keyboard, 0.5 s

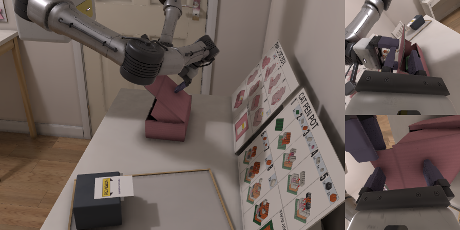R 0 512 1128, -71 70 11, 69 72 -11, 91. L -43 492 1189, -12 -1 -99, -64 77 7, 32. Base. Camera 1473, 1 51 86, 100 -3 0

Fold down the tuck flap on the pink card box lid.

L> a1 s15 x12
